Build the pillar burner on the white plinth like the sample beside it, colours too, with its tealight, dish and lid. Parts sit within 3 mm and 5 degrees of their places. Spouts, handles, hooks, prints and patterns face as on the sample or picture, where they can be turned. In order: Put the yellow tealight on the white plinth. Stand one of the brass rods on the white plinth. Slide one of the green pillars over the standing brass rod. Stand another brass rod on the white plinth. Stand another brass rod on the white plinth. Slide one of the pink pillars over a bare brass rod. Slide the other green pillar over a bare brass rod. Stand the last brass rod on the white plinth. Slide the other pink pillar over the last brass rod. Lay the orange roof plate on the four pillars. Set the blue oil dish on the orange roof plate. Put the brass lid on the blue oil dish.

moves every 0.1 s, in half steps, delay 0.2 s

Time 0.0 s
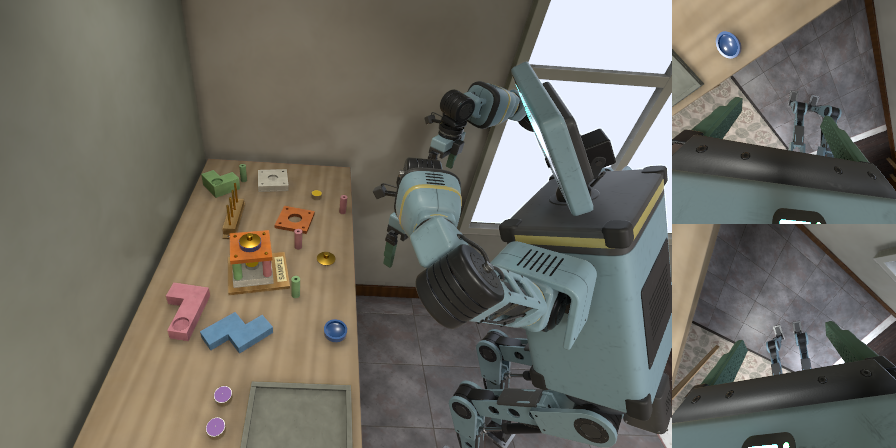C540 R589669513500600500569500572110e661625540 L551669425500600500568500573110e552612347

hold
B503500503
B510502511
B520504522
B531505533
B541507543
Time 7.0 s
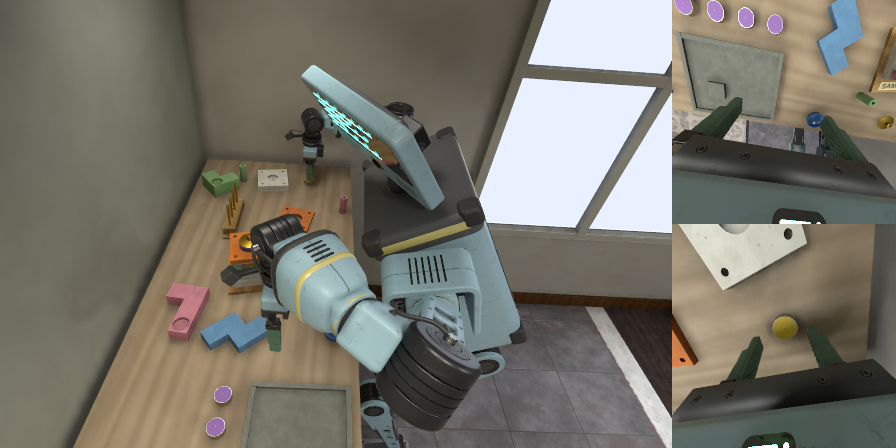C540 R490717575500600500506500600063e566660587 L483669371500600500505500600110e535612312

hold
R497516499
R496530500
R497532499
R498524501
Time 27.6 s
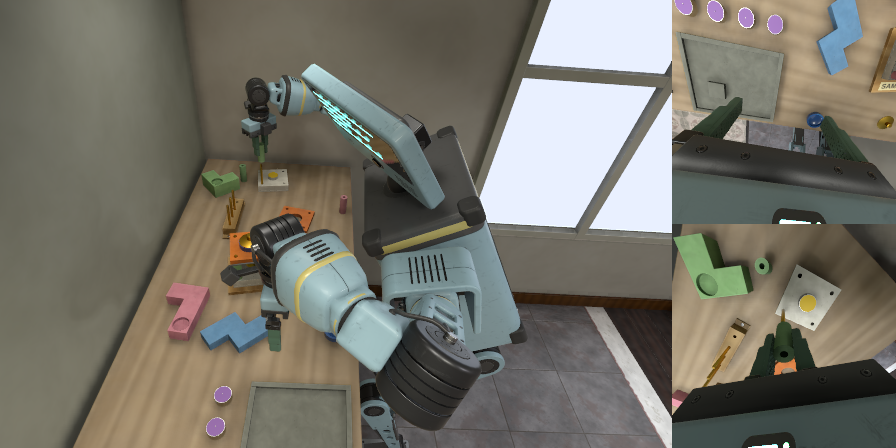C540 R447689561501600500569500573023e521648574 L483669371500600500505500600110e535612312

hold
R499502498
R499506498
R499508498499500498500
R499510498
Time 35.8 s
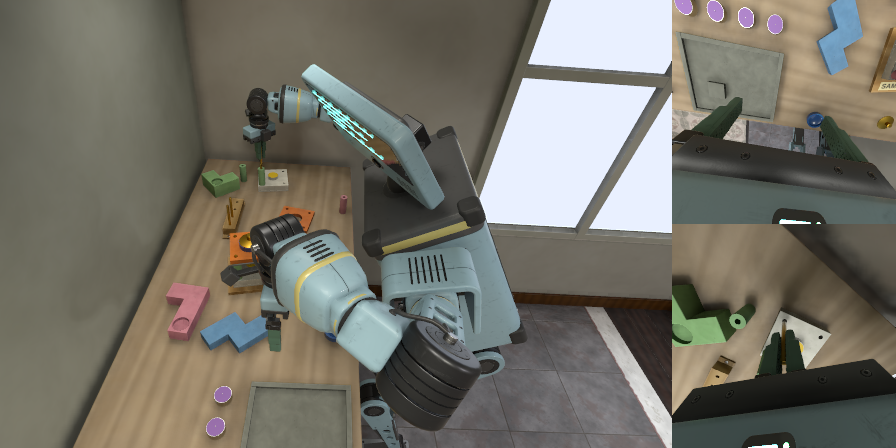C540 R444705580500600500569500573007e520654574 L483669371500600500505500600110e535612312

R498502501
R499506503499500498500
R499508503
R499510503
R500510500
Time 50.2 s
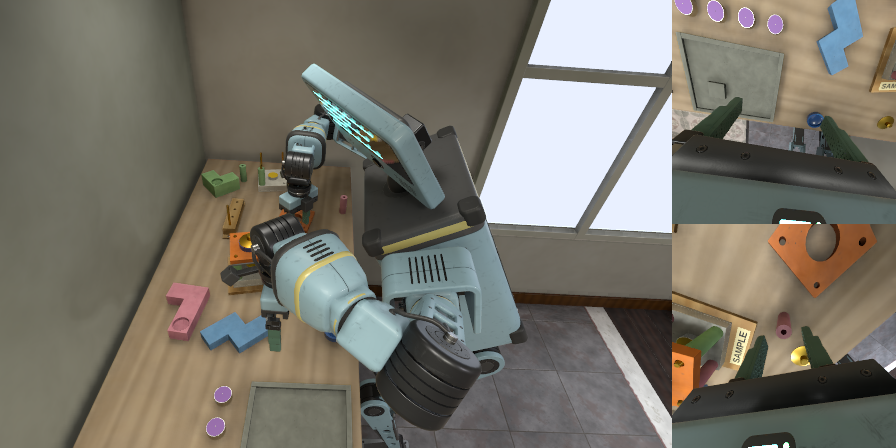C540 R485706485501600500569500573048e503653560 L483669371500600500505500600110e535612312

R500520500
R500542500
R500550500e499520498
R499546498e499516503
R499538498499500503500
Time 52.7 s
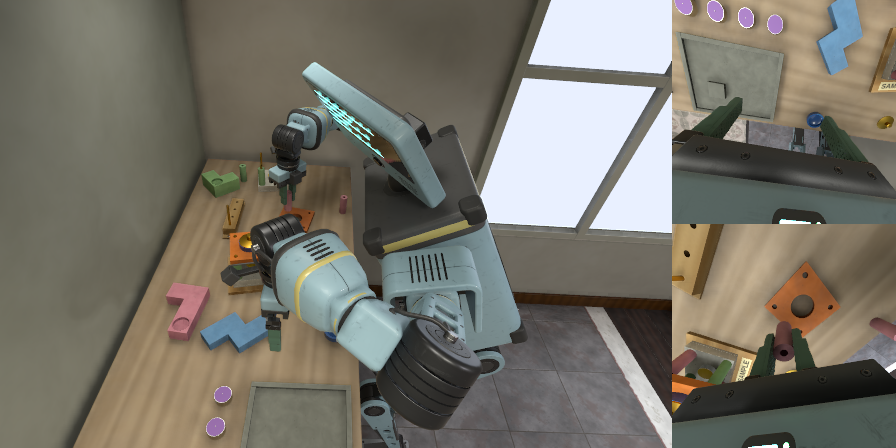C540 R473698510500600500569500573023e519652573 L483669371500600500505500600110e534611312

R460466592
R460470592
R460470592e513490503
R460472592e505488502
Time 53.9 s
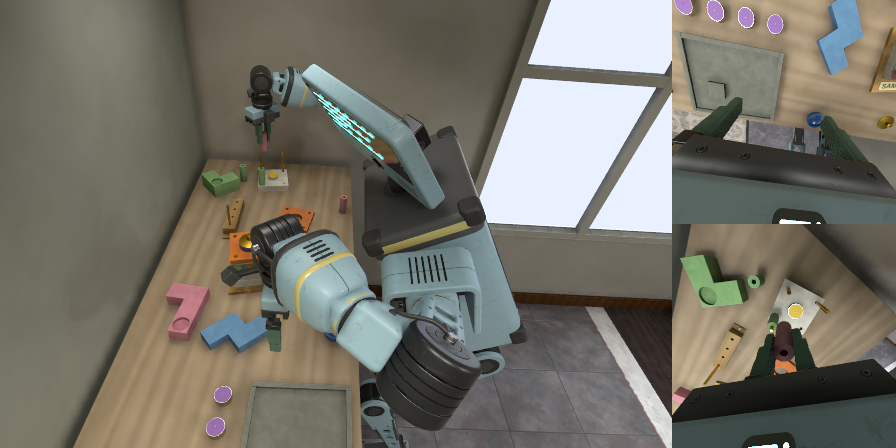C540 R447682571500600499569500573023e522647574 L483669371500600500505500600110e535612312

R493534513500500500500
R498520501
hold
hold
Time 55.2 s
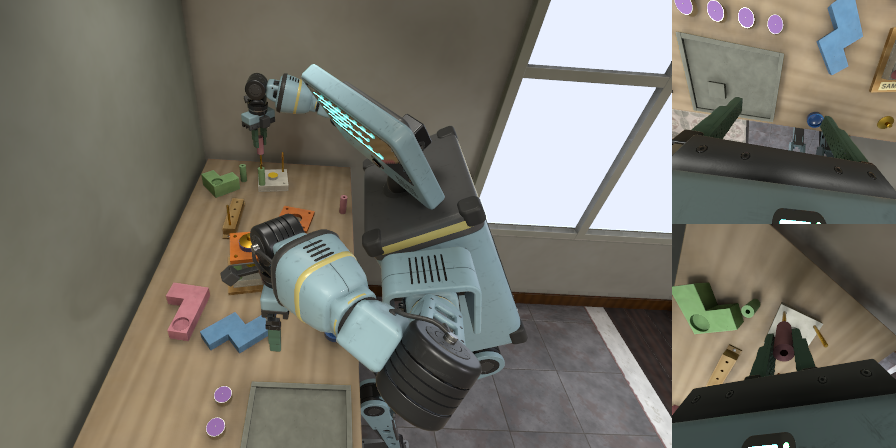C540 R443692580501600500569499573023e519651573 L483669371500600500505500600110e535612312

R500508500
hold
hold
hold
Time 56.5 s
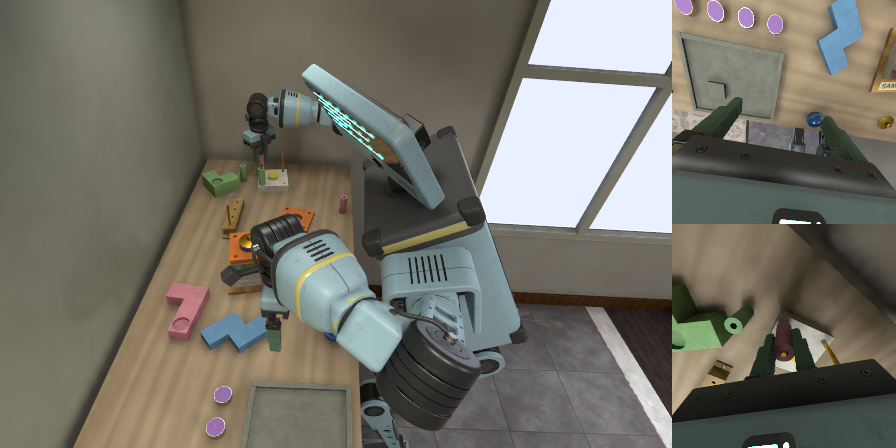C540 R443710580501600500569499573023e520658574 L483669371500600500505500600110e535612312

R500506500500500500514
hold
hold
hold
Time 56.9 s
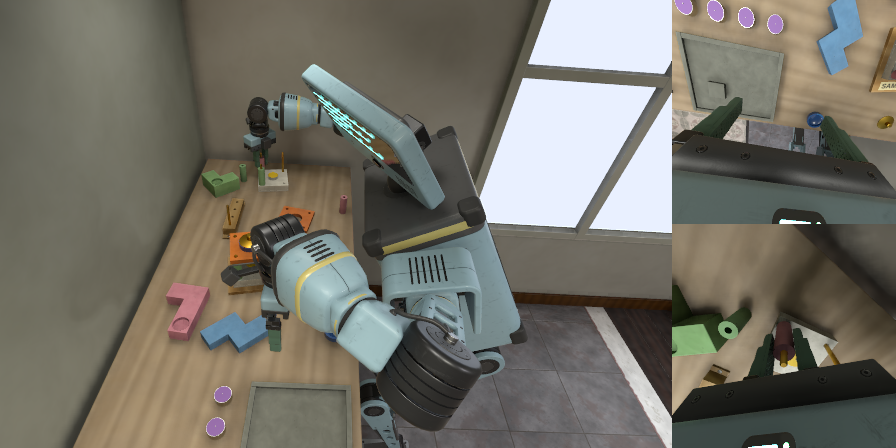C540 R444713580500600500569499573033e520658574 L483669371500600500505500600110e535612312

R500496500
R500476500
R500454500
R500438500
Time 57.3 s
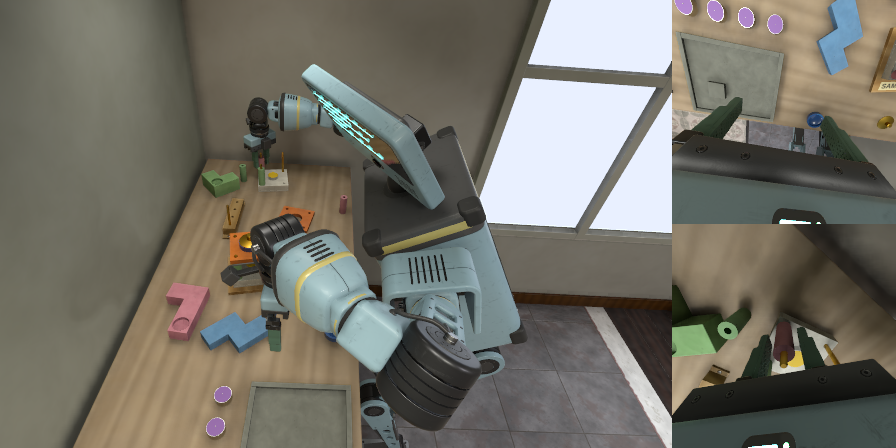C540 R444712580501600500569499573037e520658574 L483669371500600500505500600110e535612312

R500432500500498500500
R495440498500488500500
R488456495500476500500
R478470491500468500500
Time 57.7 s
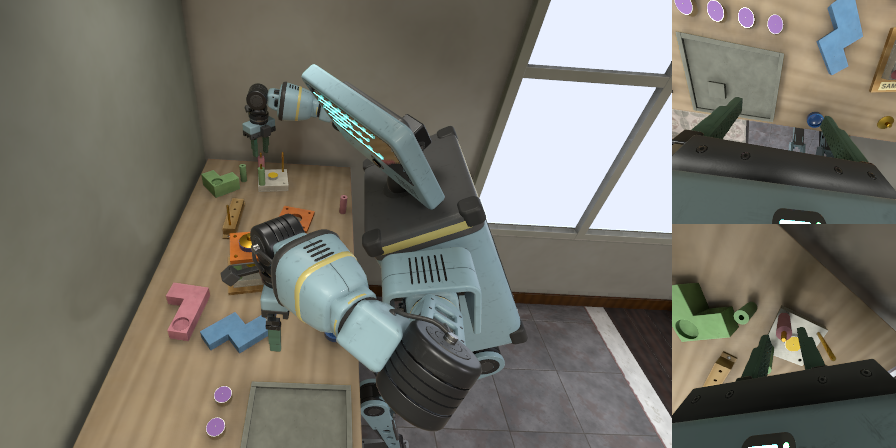C540 R443699580500600500568500574037e520654574 L483669371500600500505500600110e535612312

R469480489500466500500
R463488485502464499500
R463492485502464499511
R463500485500466500500
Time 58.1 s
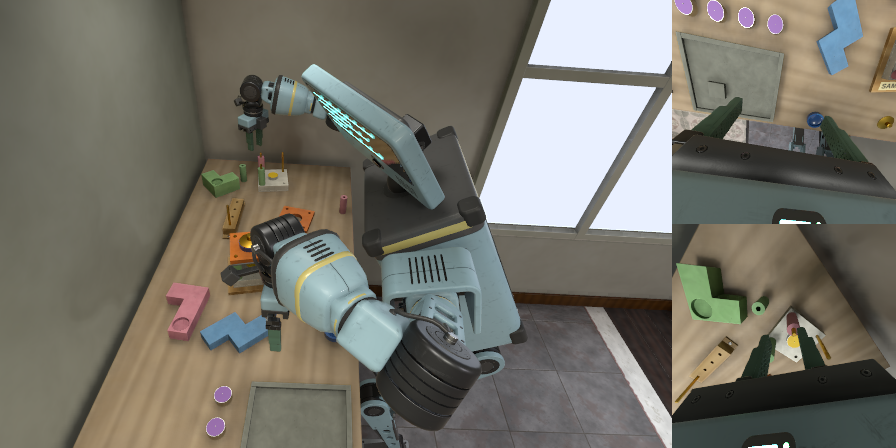C540 R438693578500600500548500588037e515651570 L483669371500600500505500600110e535612312

R464510487500466500500e468492467
R470524490500464500500
R478530491500464500500
R486538494500466500500
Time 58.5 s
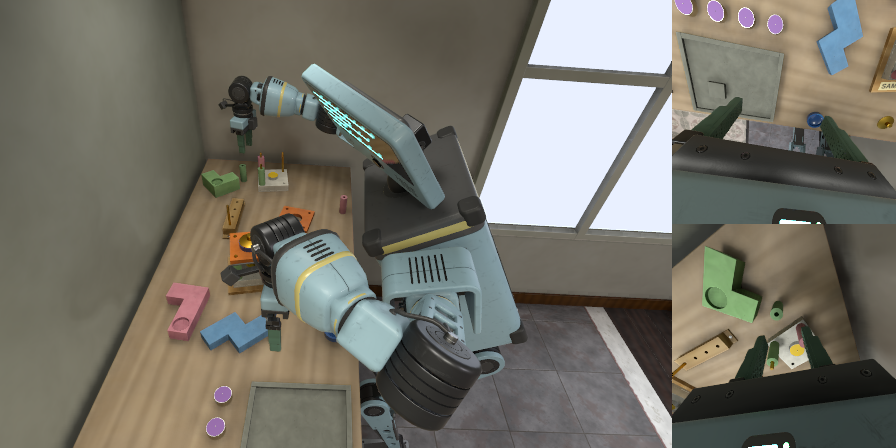C540 R430694575501600500523500597048e506650563 L483669371500600500505500600110e535612312

R489540497499466503500
R493540499499466503500
R497536499500468500500
R499522498500482500500
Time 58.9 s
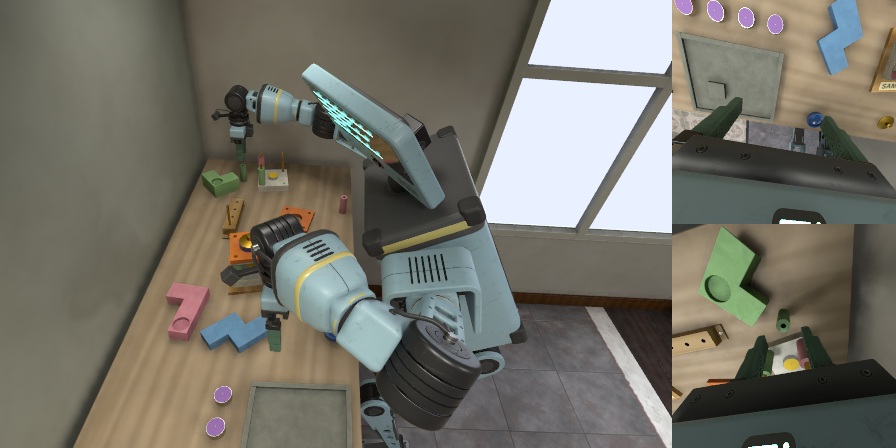C540 R427702574500600500497500600048e503653560 L483669371500600500505500600110e535611312

R499508498500494500500
hold
hold
R500520500
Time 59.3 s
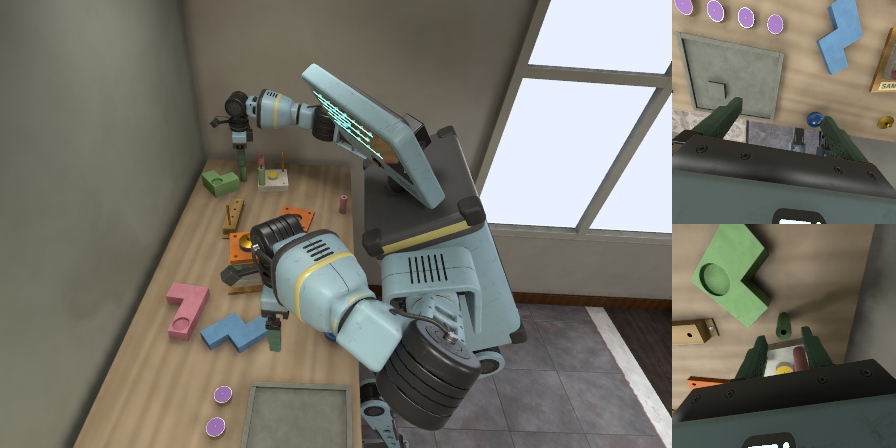C540 R427706574500600500485500599048e503655560 L483669371500600500505500600110e535611312

R499540498
R502552499
R500548500
R500540500
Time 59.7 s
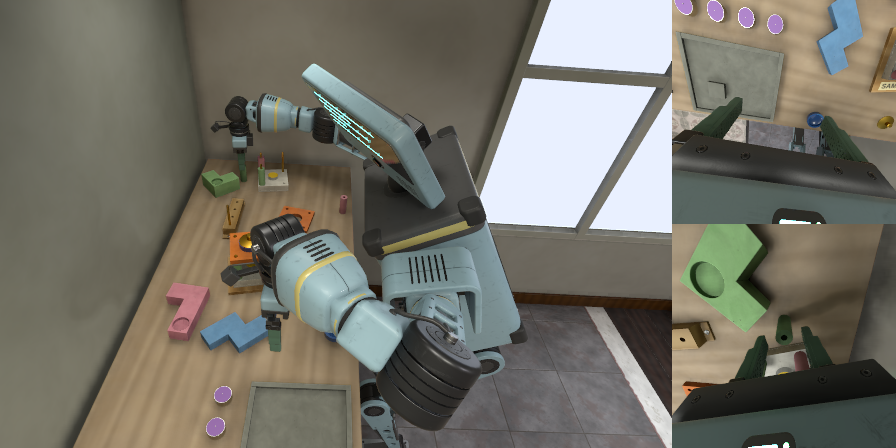C540 R427711573500600500486500599048e503657560 L483669371500600500505500600110e535611312

R499528498
R500514500
hold
hold
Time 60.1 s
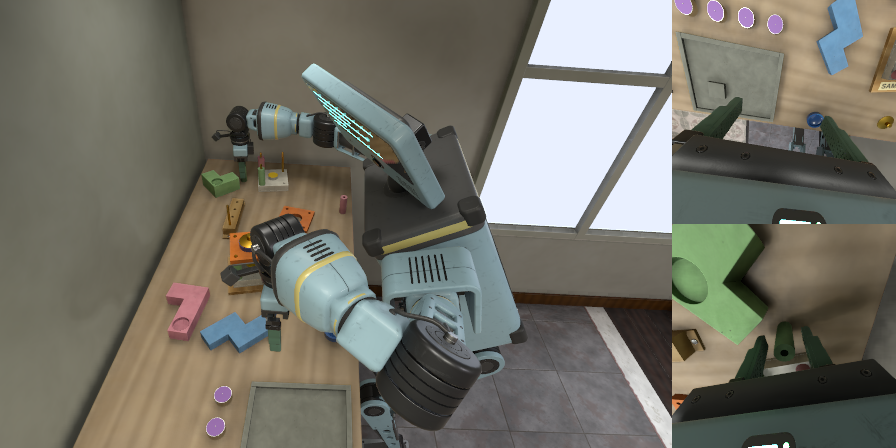C540 R427719573500600500486500599048e503661560 L483669371500600500505500600110e535611312

R500500500501500502469
hold
R500500500500500500500
hold
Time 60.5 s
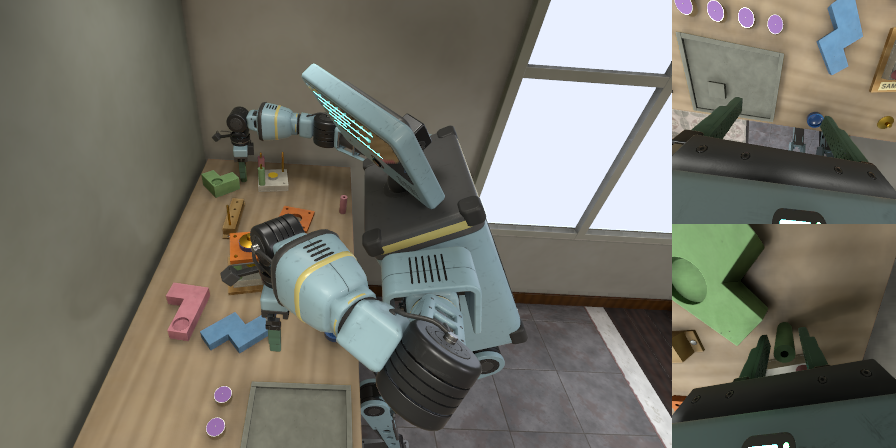C540 R427719573500600500486500599034e503662560 L483669371500600500505500600110e535611312

hold
hold
R500496500500500500492
R500478500
R500458500
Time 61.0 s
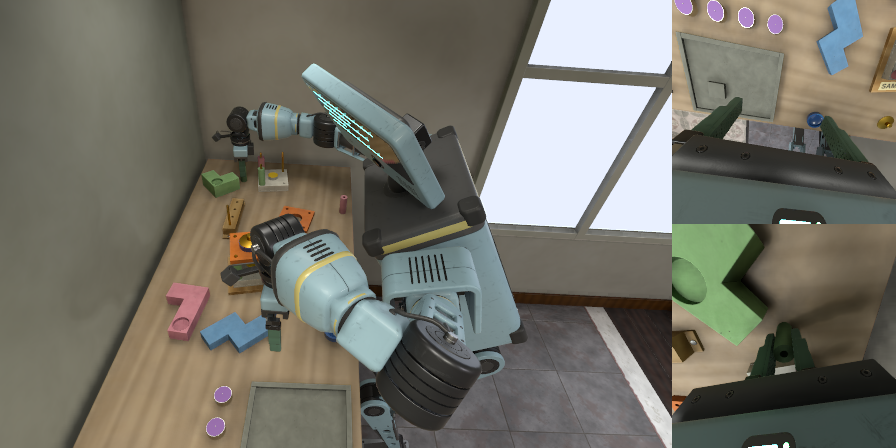C540 R427719573500600500486500599022e503662560 L483669371500600500505500600110e535611312

R504434500e505464504
R508418503
R514406506
R523406506
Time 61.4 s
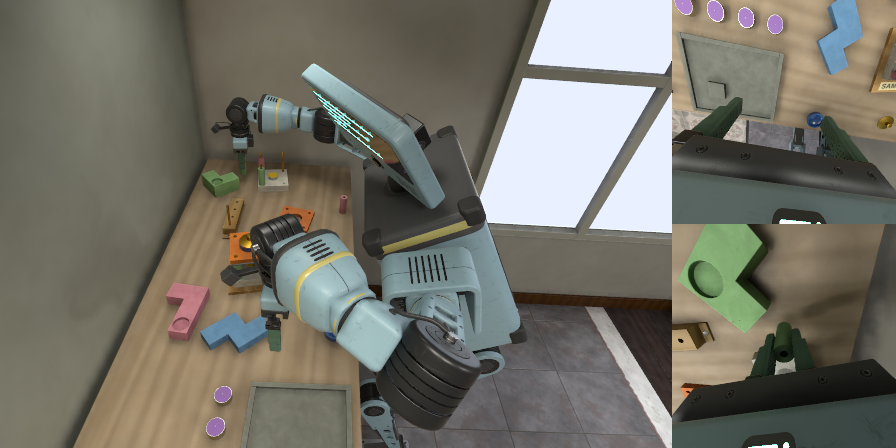C540 R428708573500600500486500599022e504658561 L483669371500600500505500600110e535611312

R536406509
R552416514
R571440520e565478548
R586464523
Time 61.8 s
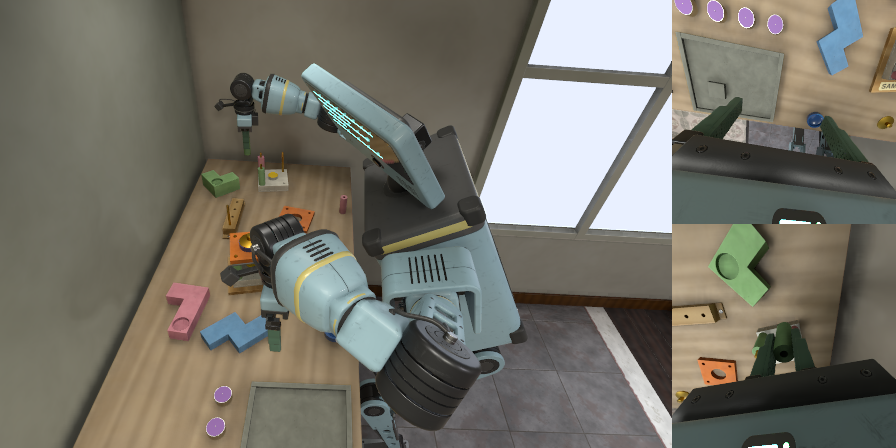C540 R434688575500600500486500599022e508649564 L483669371500600500505500600110e535611312

R594488526
R594504526499500498500
R581520522
R560532517
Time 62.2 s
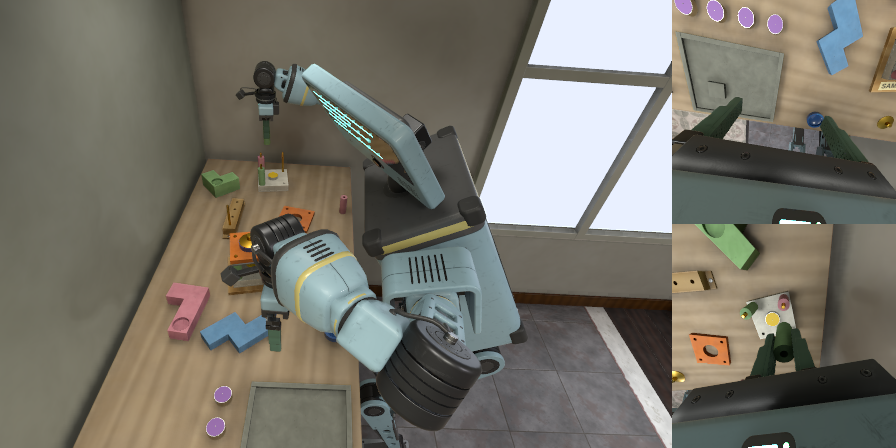C540 R452682580499600500486500599022e524647576 L483669371500600500505500600110e535612312

R533536508
R513532503
R503518501
hold
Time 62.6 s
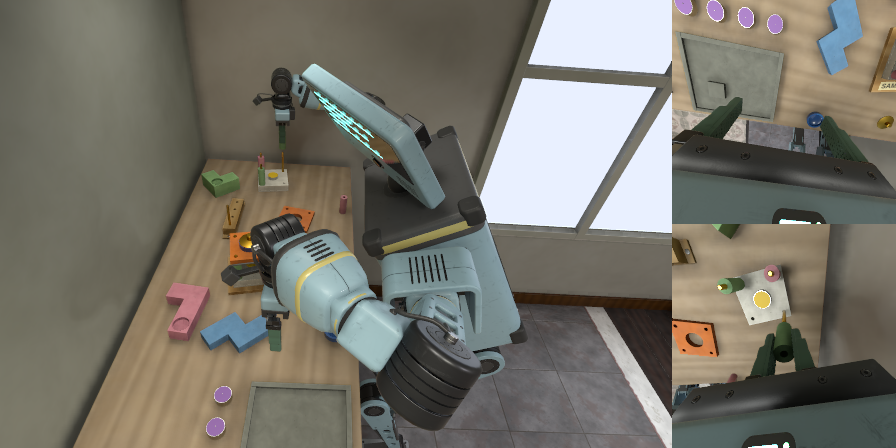C540 R463688583500600500486500599022e538652582 L483669371500600500505500600110e535612312

R500500500
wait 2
R498504501
R499508498
R499510498
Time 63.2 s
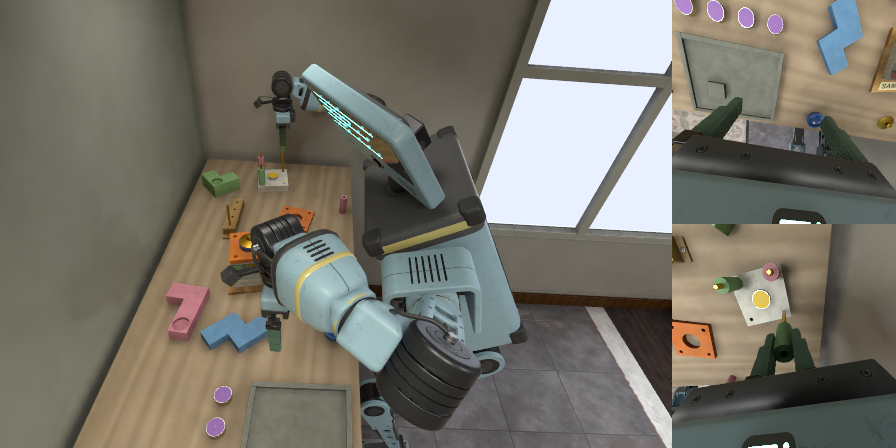C540 R463690583500600500486500599022e538653582 L483669371500600500505500600110e535612312

R500510500
R500510500
R500510500
R500510500501500502500
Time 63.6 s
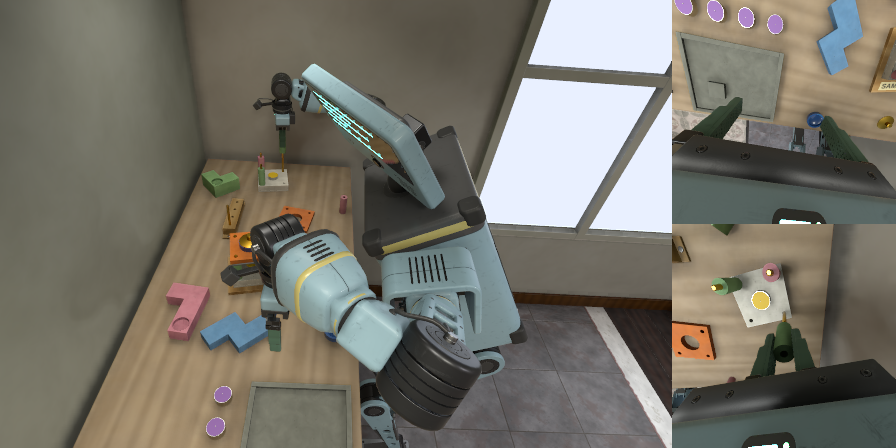C540 R463691583500600500486500599022e539653582 L483669371500600500505500600110e535612312

R500510500
R500506500
hold
hold
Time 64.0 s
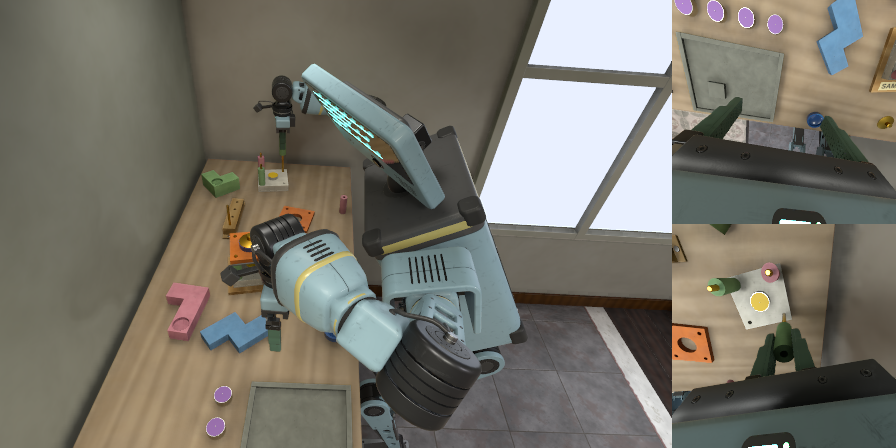C540 R463694583500600500486500599022e539654583 L483669371500600500505500600110e535612312

R500520500
R500540500
R500554500
R500556500498500501500
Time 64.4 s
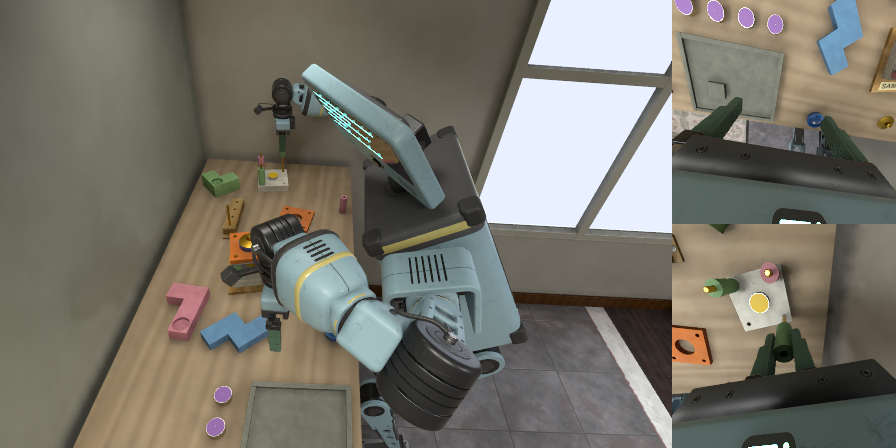C540 R463697583500600500486500599022e539654583 L483669371500600500505500600110e535612312

R502552499e506504504
R502542499
R499530498
R500522500
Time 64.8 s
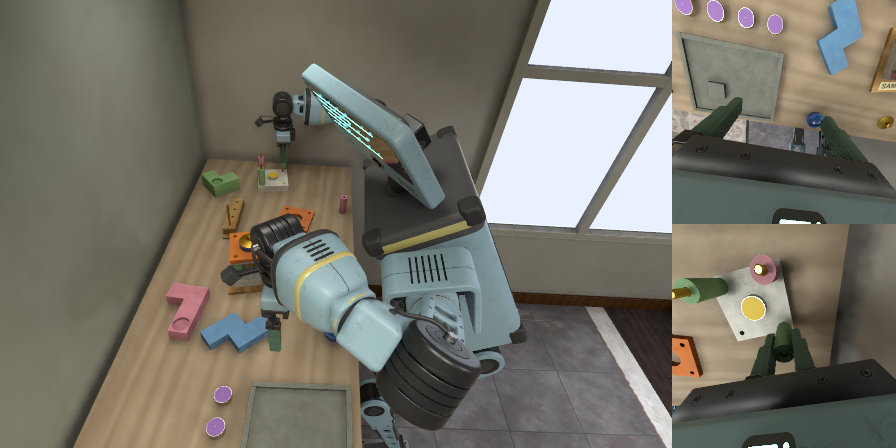C540 R463708583499600500486500599022e541657583 L483669371500600500505500600110e535612312

R500512500
R500506500500500500515
hold
hold
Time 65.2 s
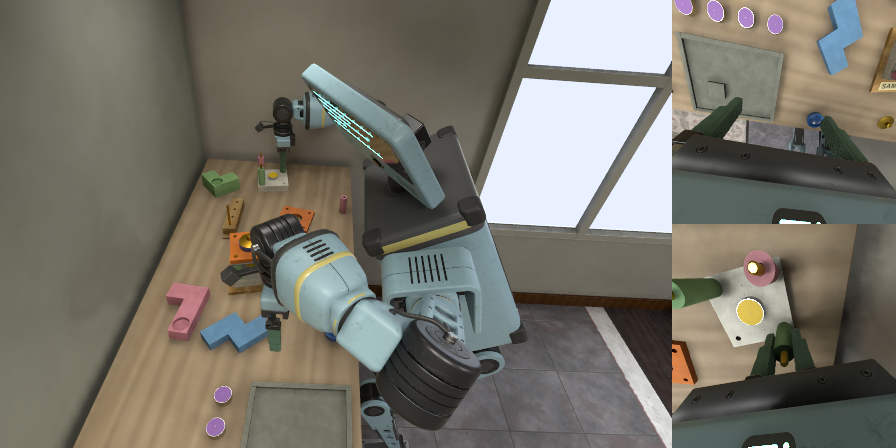C540 R463713583499600500486500599022e541657583 L483669371500600500505500600110e535611312

hold
R500496500
R500476500
R500450500
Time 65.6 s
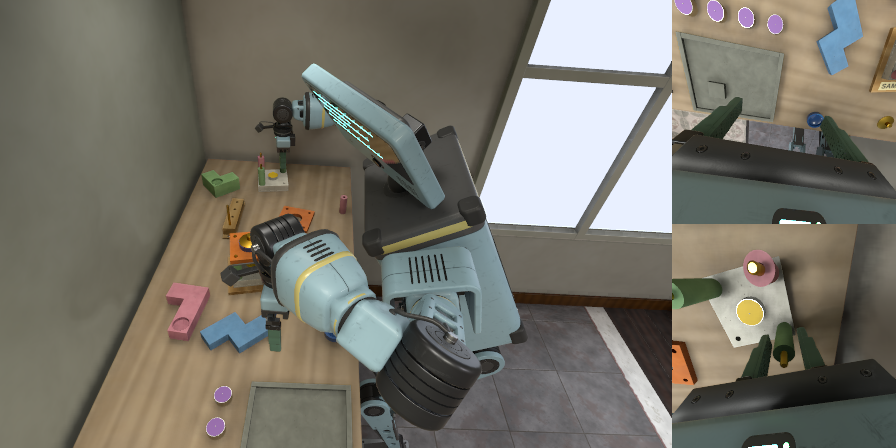C540 R463713583499600500486500599037e541657583 L483669371500600500505500600110e535611312

R500428500
R499418494
R491428473
R478442448
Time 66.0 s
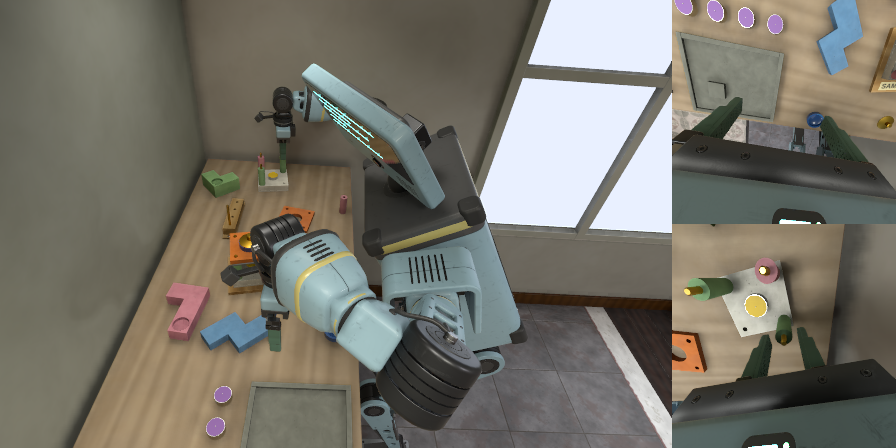C540 R463701583499600499486500599037e541656583 L483669371500600500505500600110e535611312

R469460426
R463472409502500499489e451480478 Le502500499
R462482403e447482475
R461486401e443486471
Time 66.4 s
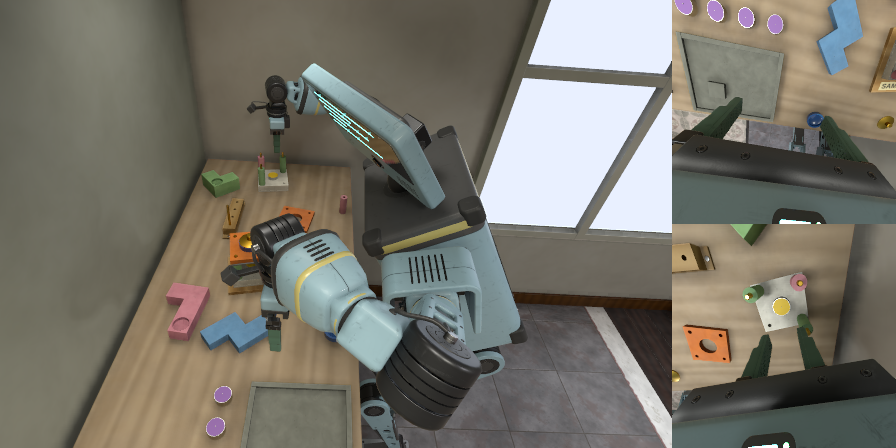C540 R458689570499600500486500599037e534652581 L483669371500600500505500600110e535611312

R461492401e443490468
R461494401e441488463
R459496402e441488458
R459496402e438492453
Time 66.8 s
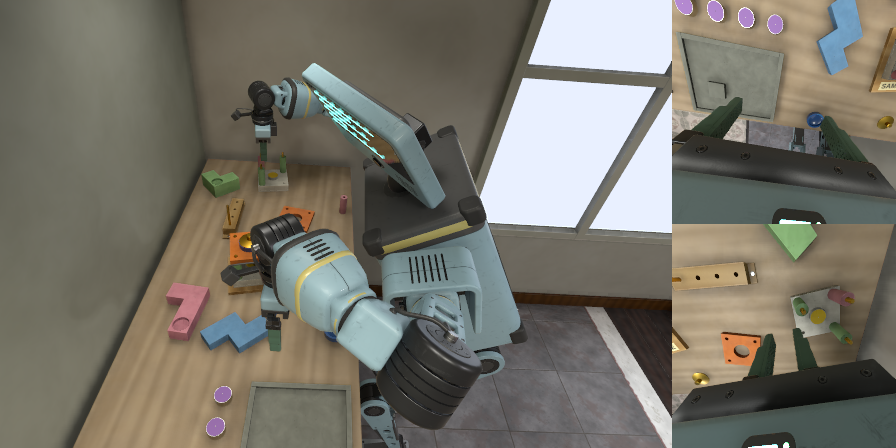C540 R449687549500600500486500599026e522649575 L483669371500600500505500600110e535611312

R460498399e437492447
R460502399e440492443
R461506401e442494440
R461510401e445496436
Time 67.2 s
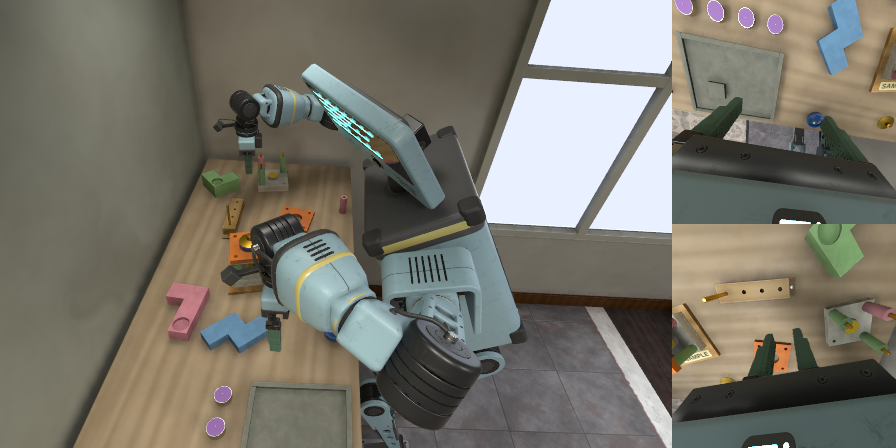C540 R441686527500600501486499599026e509647564 L483669371500600500505500600110e535611312

R462518407e448500434
R464526413
R474534437
R486534464
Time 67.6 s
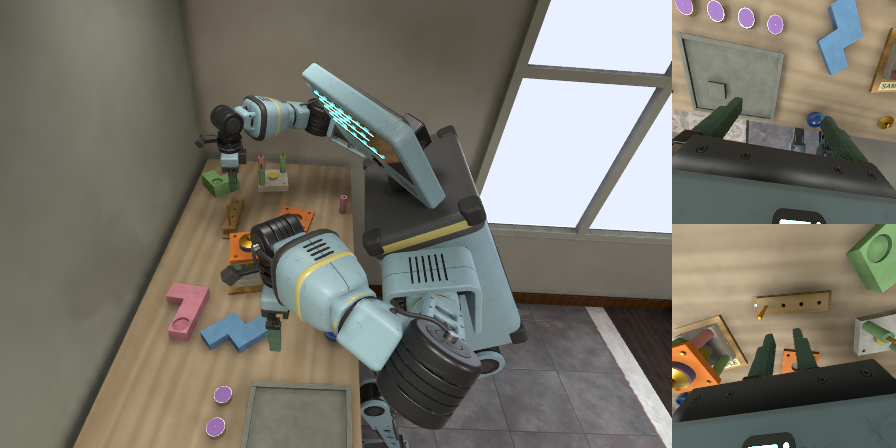C540 R432689506500600501486499599026e497646551 L483669371500600500505500600110e535611312

R493522486
hold
R500500500
hold
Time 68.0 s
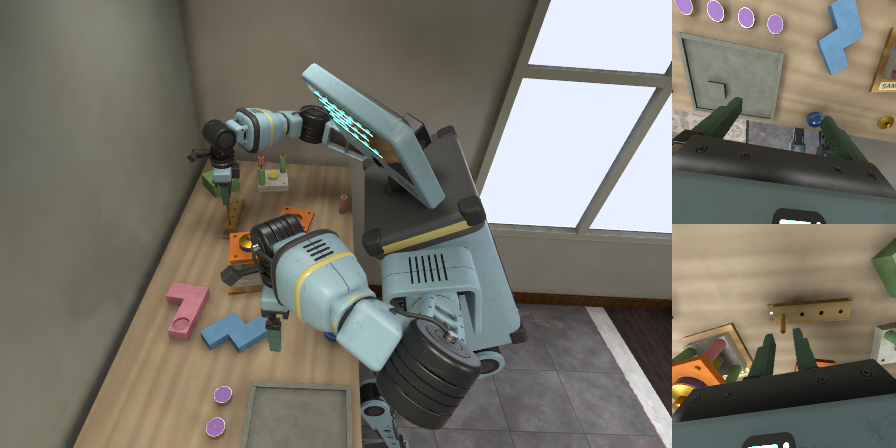C540 R429695499500600501486499599026e492649543 L483669371500600500505500600110e535611312

R500504500499500498500
R500526500
R499548498
R499562498
R499562498e503524505
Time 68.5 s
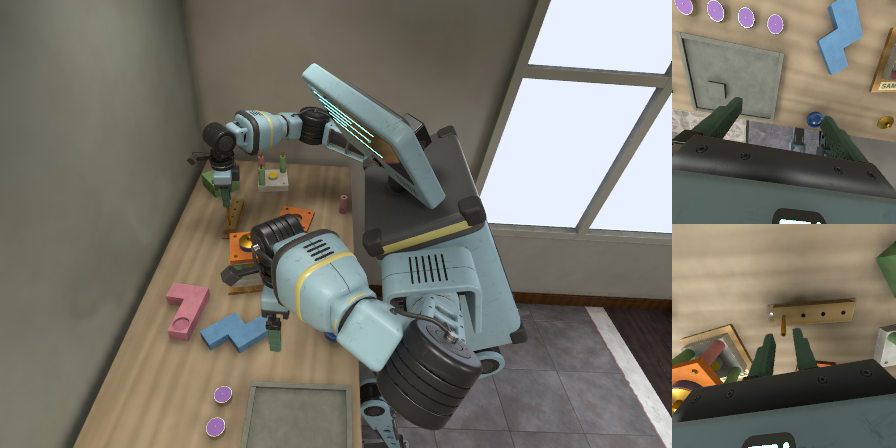C540 R429699499500600500486500599026e492650543 L483669371500600500505500600110e535611312

R500550500
R500534500
R500518500
hold
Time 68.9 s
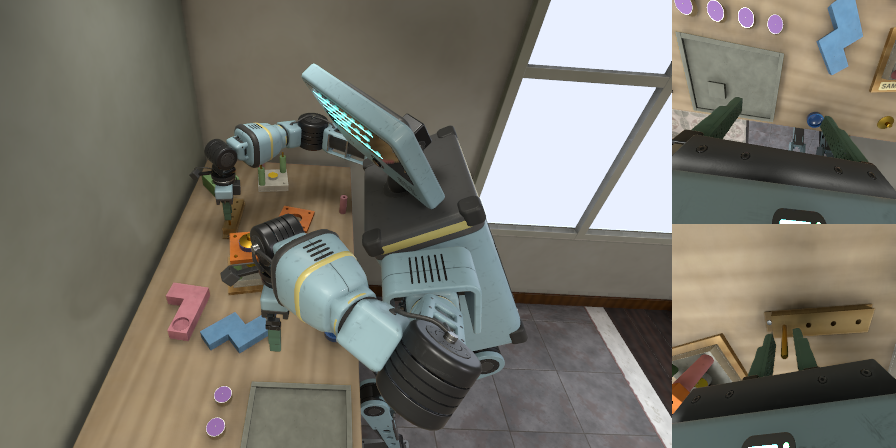C540 R429710499500600500486500599026e491655544 L483669371500600500505500600110e535611312

R498500501
R498500501500500500474
R500500500
hold
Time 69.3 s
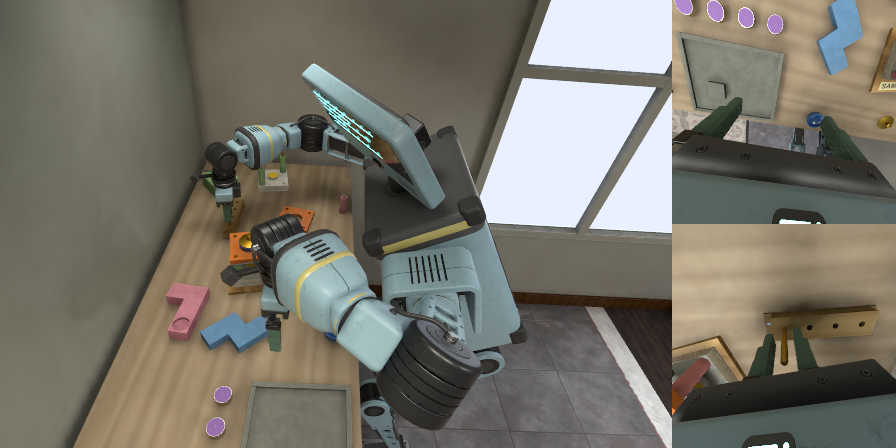C540 R429712499500600500486500599025e491657544 L483669371500600500505500600110e535611312

hold
R500496500
R500478500
R501458502
R505444509
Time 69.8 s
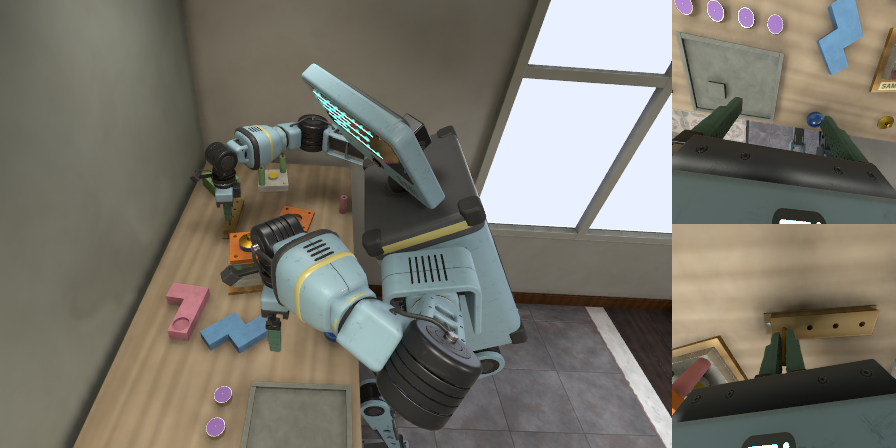C540 R429712499500600500486500599007e491657544 L483669371500600500505500600110e535611312

R513440520
R527446545
R540460569e542480560
R547474584e553484569
